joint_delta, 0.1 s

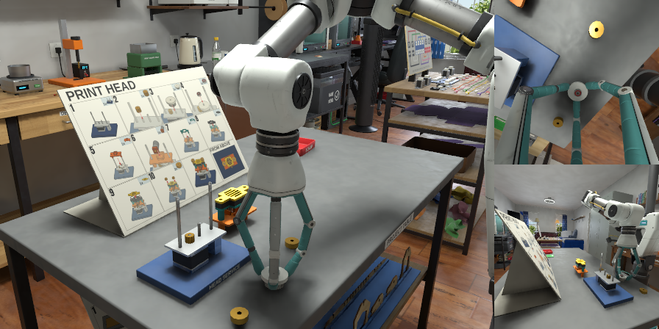R joints 121 -5 -111 102 -68 64 87, 324 179 21, 0 0 -100, -98 -19 0, 35, tips 0 -22 199, 22 13 199, -20 11 199. Torso joints 278. Base. Camera -46 624 415, 65 -68 -34, -72 -69 0

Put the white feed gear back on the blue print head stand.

R518508514495522516485485t500507498i490493497m510495497 B500500500
